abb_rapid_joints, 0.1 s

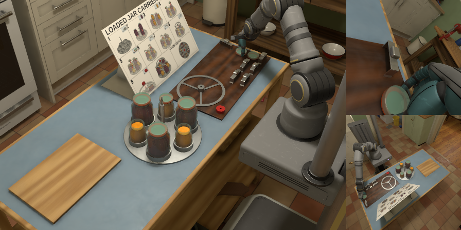R joints 33 44 -10 96 -10 5 23, 461 -360 824, 0 0 -100, 63 -78 0, 29, tips 13 10 104, 13 65 105, 5 36 59. Torso joints 536. Base. Camera -148 986 1816, 42 -59 -69, -81 -59 0
MoveAbsJ [32.8,43.8,-10.4,95.8,-10.3,4.7,23.0], vmax, fine, tool0;
g_MoveTo 28.5;
Set_thumb [12.7,9.8,104.5];
Set_index [12.9,65.4,105.4];
Set_middle [5.1,36.4,59.3];
Set_torso [536.3];
Set_base [0.0,0.0,0.0];

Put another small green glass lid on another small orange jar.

MoveAbsJ [34.1,39.2,-8.6,97.7,-10.6,7.1,21.8], vmax, fine, tool0;
g_MoveTo 13.5;
Set_thumb [13.6,22.1,103.5];
Set_index [13.6,53.5,103.5];
Set_middle [5.1,36.4,57.0];
